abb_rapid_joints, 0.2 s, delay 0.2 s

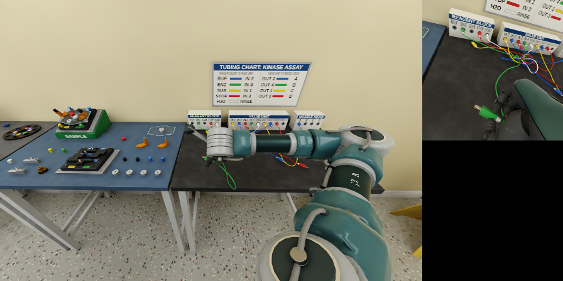R joints 59 91 -61 133 -129 88 -60, 429 -376 120, 28 15 -95, 34 -94 -4, 1, tips 19 36 106, 19 57 106, 6 45 63, -10 43 55, -22 42 50. Torso joints 664. Base. Head -45 36. Camera 114 -67 551, 57 -57 -59, -71 -71 0
MoveAbsJ [58.9,91.4,-61.0,133.1,-129.4,87.5,-60.1], vmax, fine, tool0;
g_MoveTo 0.5;
Set_thumb [19.5,35.5,106.3];
Set_index [18.9,56.9,106.3];
Set_middle [6.4,45.2,62.7];
Set_ring [-9.8,43.4,55.2];
Set_little [-21.9,42.4,50.2];
Set_torso [663.7];
Set_base [0.0,0.0,0.0];
Set_head [-44.9,36.0];

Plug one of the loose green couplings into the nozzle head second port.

MoveAbsJ [59.0,91.1,-60.9,132.9,-129.3,88.0,-59.8], vmax, fine, tool0;
g_MoveTo 0.0;
Set_thumb [20.4,44.4,102.3];
Set_index [20.9,48.9,102.3];
Set_middle [6.4,45.2,61.7];
Set_ring [-9.9,43.5,55.1];
Set_little [-22.3,42.4,49.9];
Set_base [0.0,0.1,0.0];
